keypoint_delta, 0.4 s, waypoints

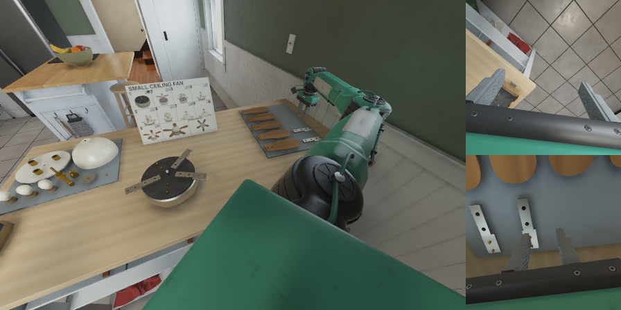R 396 465 798, 0 100 1, -33 -1 94, 38. L -616 204 -215, 0 100 0, -58 0 -82, 110. Base. Head -55 45. Camera 570, 0 71 71, 100 0 0

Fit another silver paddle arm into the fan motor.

R500501501500499499500499499 L501500501499499499499499499 B532539465
